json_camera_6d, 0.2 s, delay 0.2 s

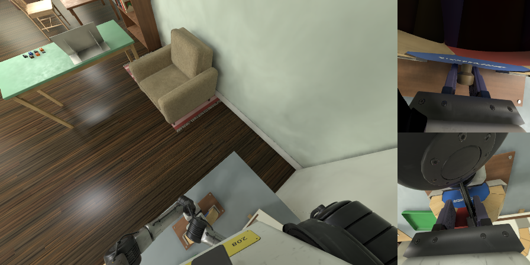R -8 480 720, 0 41 91, 77 -58 26, 38. L -8 529 826, 39 76 52, -78 58 -26, 26. Base. Camera 1008, 0 -41 -91
{"right": {"position": [-0.008, 0.480, 0.720], "rotation": [-0.634, -0.707, 0.313, 0.773, -0.579, 0.257], "gripper": 0.038}, "left": {"position": [-0.008, 0.529, 0.826], "rotation": [0.498, 0.303, -0.813, -0.776, 0.575, -0.260], "gripper": 0.026}, "base": [0.000, 0.000, 0.000]}

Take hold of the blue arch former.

{"right": {"position": [-0.008, 0.480, 0.719], "rotation": [-0.634, -0.707, 0.313, 0.773, -0.579, 0.258], "gripper": 0.038}, "left": {"position": [-0.015, 0.523, 0.829], "rotation": [0.498, 0.303, -0.813, -0.776, 0.575, -0.260], "gripper": 0.000}, "base": [0.000, 0.000, 0.001]}
